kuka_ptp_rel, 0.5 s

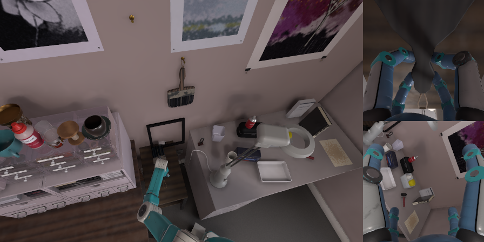R joints 44 72 25 92 122 -91 56, 403 -392 759, 46 84 -29, 89 -40 23, 126, tips 0 -73 123, 72 0 123, 0 72 123, -72 0 123. L joints 2 40 7 68 -141 76 -18, 329 599 53, 4 4 -100, 100 1 4, 33, tips 0 22 122, 23 0 122, 0 -24 121, -21 0 121. Torso joints 487. Camera 25 334 1362, 49 24 -84, 50 -86 4

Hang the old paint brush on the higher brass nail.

R: PTP_REL {A1 0.03, A2 0.00, A3 -0.03, A4 -0.06, A5 -0.01, A6 -0.01, A7 -0.03}
L: PTP_REL {A1 -15.52, A2 -2.88, A3 6.13, A4 27.19, A5 -12.15, A6 -10.11, A7 10.22}
L: GRIP(17.9)
